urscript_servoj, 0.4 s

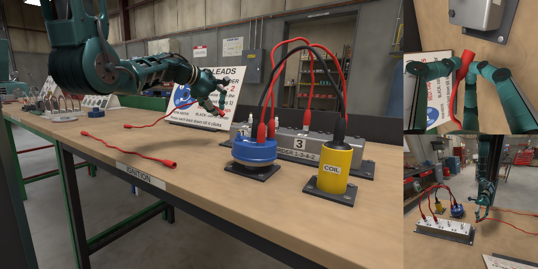R joints -43 -3 103 -56 -43 -110, 474 238 121, 57 22 -79, -82 7 -57, 7, tips 0 -24 151, 4 2 153, -6 3 153. Torso joints 819. Base. Camera 103 -427 234, 42 87 -25, 90 -43 0
servoj([-0.7566, -0.0519, 1.8063, -0.9827, -0.7577, -1.9160])
rq_move(243)
set_thumb([0.000, -0.024, 0.151])
set_index([0.004, 0.002, 0.153])
set_middle([-0.006, 0.003, 0.153])
set_torso([0.819])
set_base([0.000, 0.000, 0.0000])

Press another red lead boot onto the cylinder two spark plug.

servoj([-0.5845, -0.0556, 1.8758, -0.9679, -0.8093, -1.5895])
rq_move(216)
set_thumb([0.000, -0.005, 0.142])
set_index([-0.024, -0.014, 0.129])
set_middle([0.023, -0.014, 0.129])
set_base([0.000, 0.000, -0.0002])
